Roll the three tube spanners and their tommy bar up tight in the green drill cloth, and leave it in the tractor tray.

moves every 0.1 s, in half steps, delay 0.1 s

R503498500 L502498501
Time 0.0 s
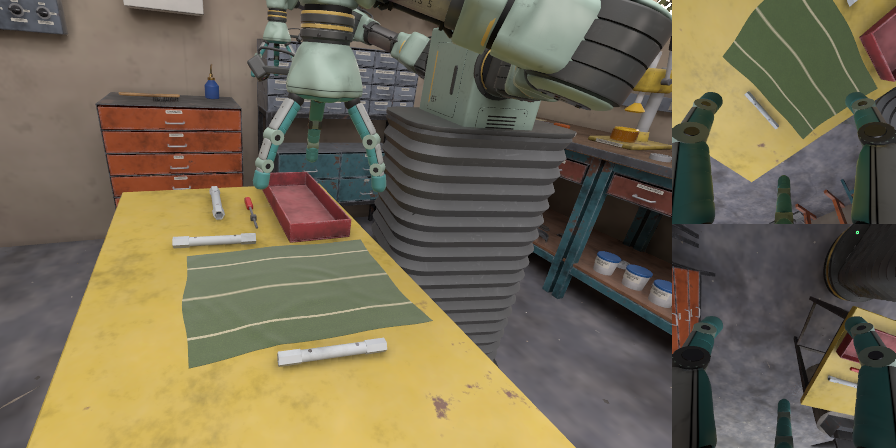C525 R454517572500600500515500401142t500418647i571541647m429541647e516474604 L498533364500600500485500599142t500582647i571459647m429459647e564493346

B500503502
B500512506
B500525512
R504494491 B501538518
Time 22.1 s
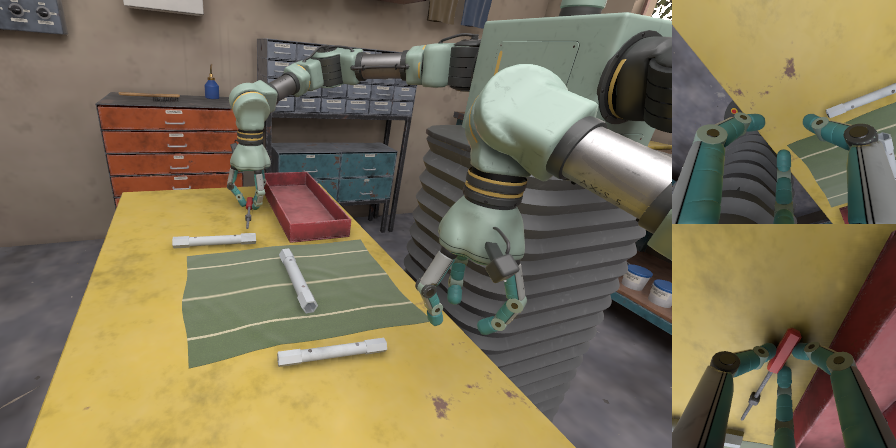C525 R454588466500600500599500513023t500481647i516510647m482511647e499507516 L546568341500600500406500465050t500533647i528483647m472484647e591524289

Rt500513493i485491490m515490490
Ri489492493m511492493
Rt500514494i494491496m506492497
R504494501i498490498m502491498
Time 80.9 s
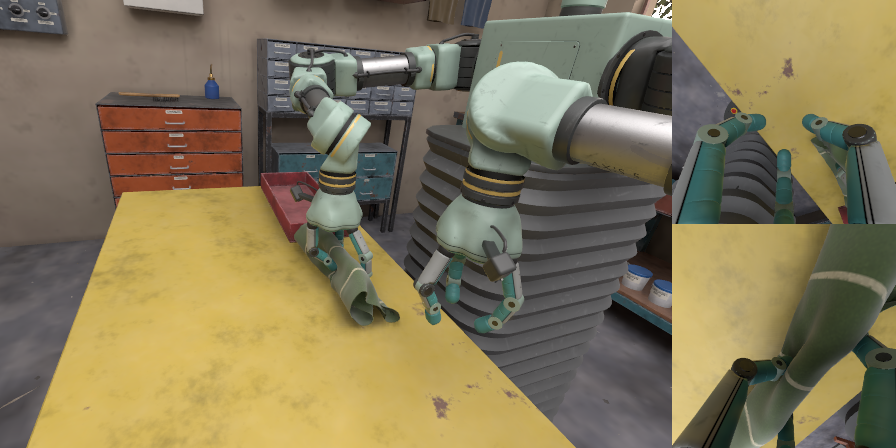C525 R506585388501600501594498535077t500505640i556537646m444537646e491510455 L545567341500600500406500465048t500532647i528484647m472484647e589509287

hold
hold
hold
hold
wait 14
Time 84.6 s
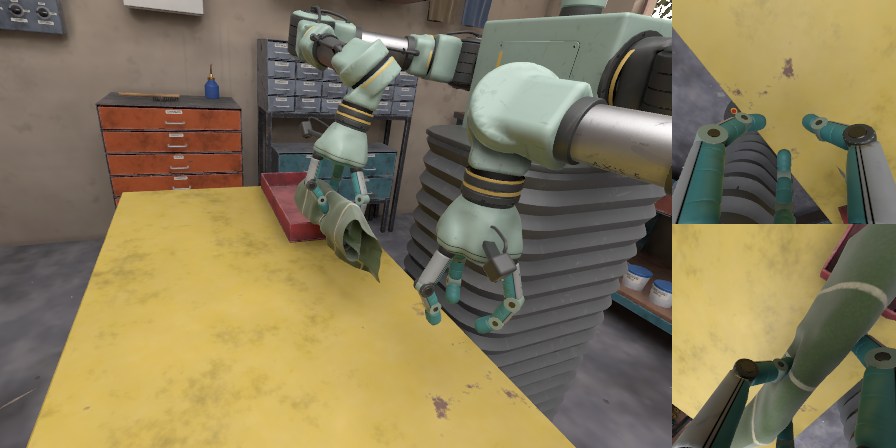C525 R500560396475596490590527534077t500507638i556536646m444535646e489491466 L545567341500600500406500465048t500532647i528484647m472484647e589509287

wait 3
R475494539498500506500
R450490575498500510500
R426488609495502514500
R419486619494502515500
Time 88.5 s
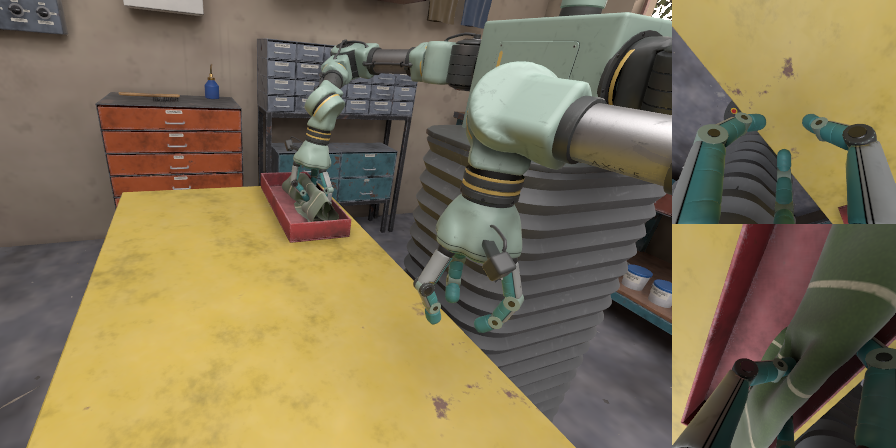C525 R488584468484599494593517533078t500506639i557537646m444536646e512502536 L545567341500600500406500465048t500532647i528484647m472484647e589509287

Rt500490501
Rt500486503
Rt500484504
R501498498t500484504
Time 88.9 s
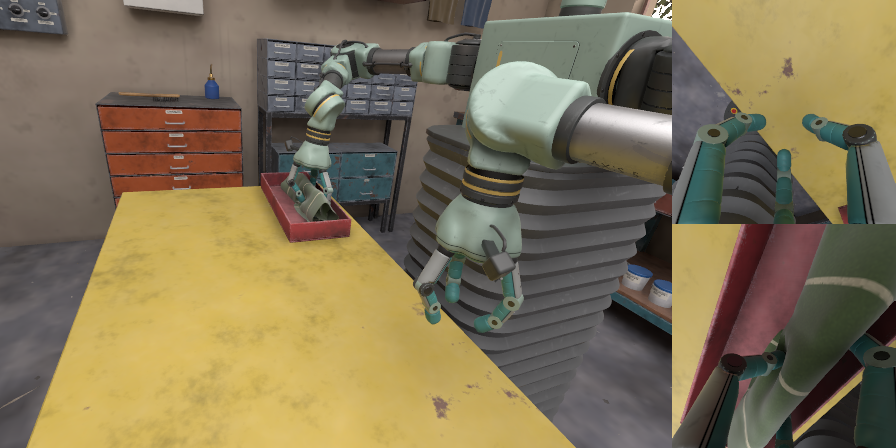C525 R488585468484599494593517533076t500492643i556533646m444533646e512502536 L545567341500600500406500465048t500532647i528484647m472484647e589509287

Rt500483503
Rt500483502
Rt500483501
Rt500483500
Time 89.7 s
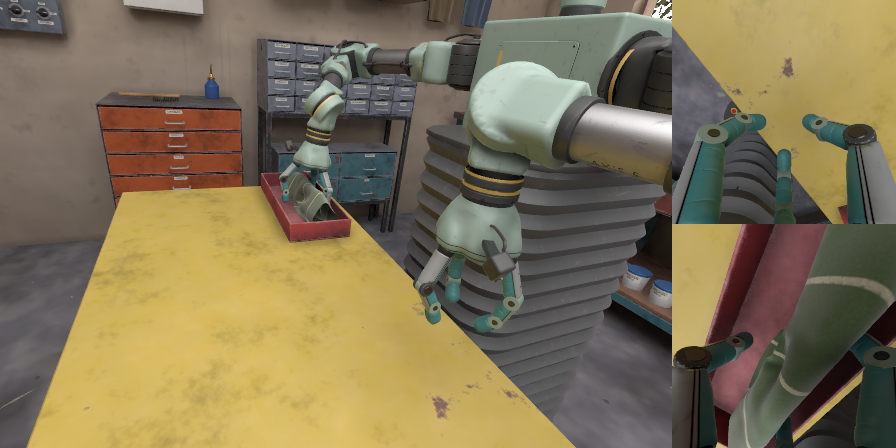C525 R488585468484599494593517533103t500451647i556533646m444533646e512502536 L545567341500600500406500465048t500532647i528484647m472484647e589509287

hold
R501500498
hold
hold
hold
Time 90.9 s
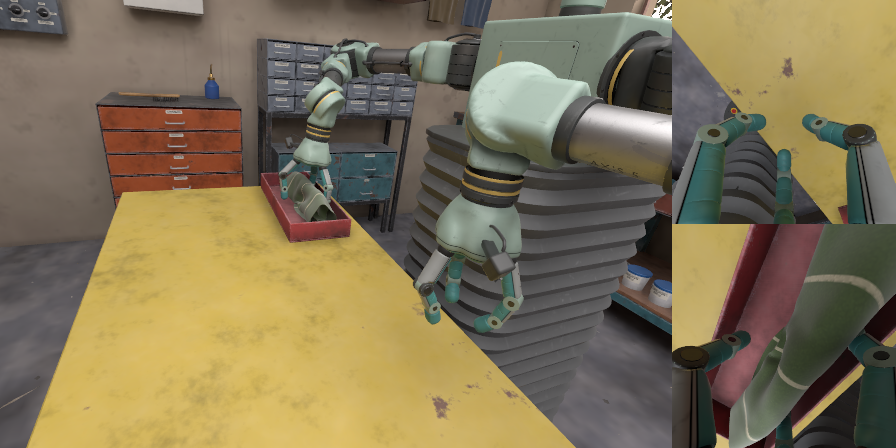C525 R488581468484599494593517533104t500450647i556533646m444533647e512501536 L545567341500600500406500465048t500532647i528484647m472484647e589509287

R512416504
R518410505
R525402510
R529404511
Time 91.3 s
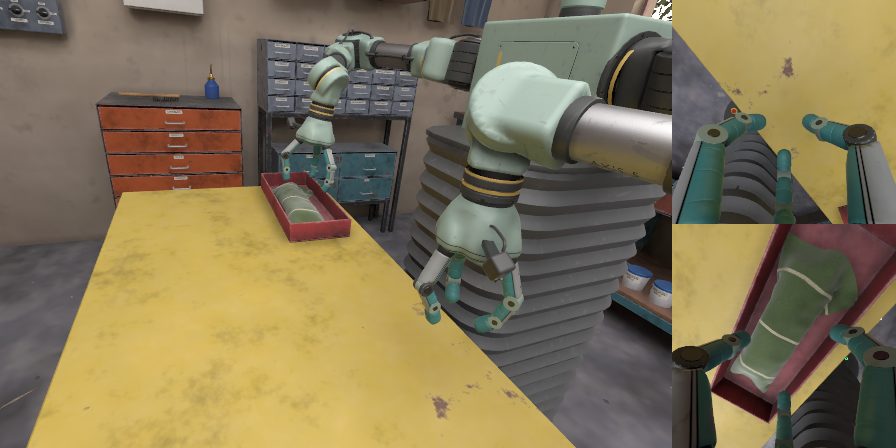C525 R489568468484599494593517533103t500449647i556533646m445532647e514495538 L545567341500600500406500465048t500532647i528484647m472484647e589509287

R524428507500500500500
R514458505
hold
hold
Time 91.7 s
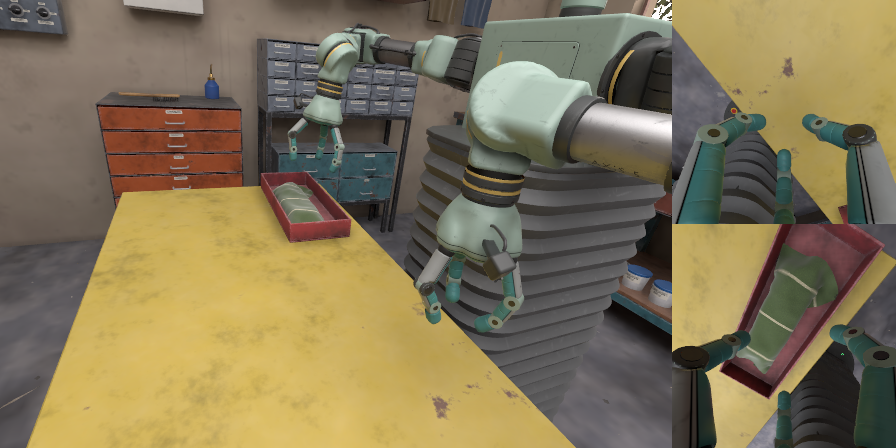C525 R492558469484598494593518533103t500449647i556533646m445532647e518491541 L545567341500600500406500465048t500532647i528484647m472484647e589509287

hold
R503498500
hold
hold
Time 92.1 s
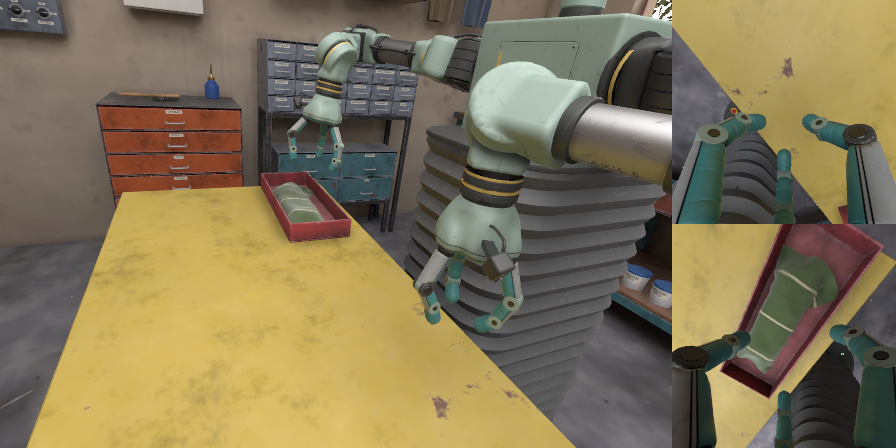C525 R492557469484599494593517533103t500449647i556533646m445532647e518491541 L545567341500600500406500465048t500532647i528484647m472484647e589509287

hold
hold
hold
hold
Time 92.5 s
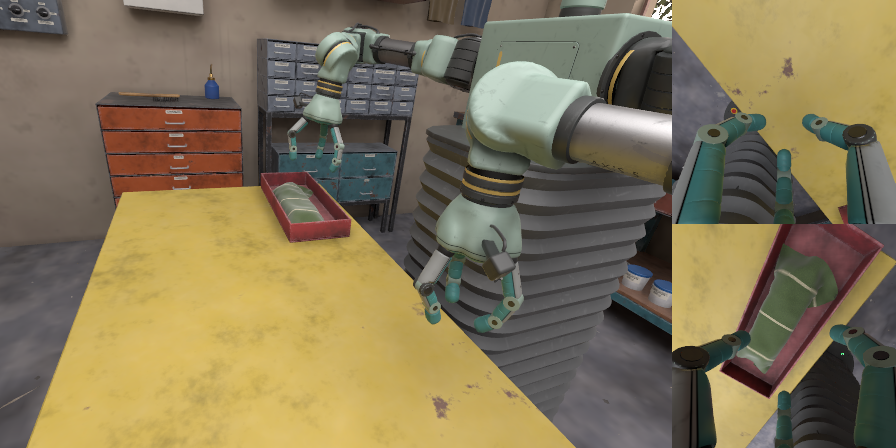C525 R492557469484599494593517533103t500449647i556533646m445532647e518491541 L545567341500600500406500465048t500532647i528484647m472484647e589509287

hold
hold
hold
hold
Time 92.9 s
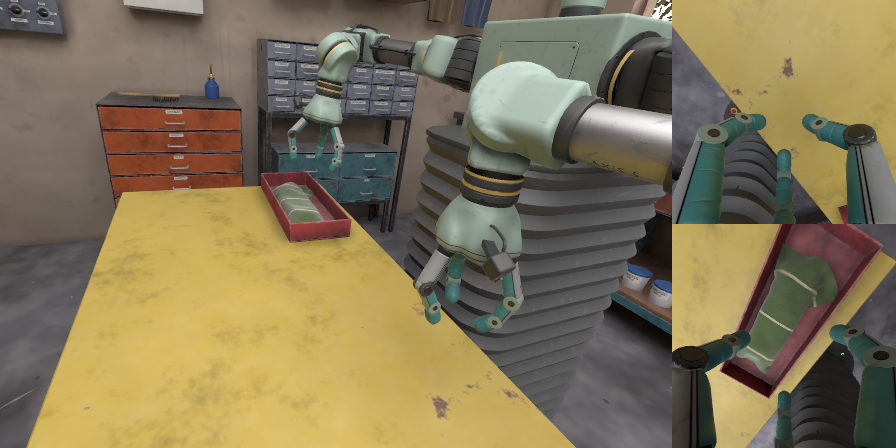C525 R492557469484599494593517533103t500449647i556533646m445532647e518491541 L545567341500600500406500465048t500532647i528484647m472484647e589509287

done
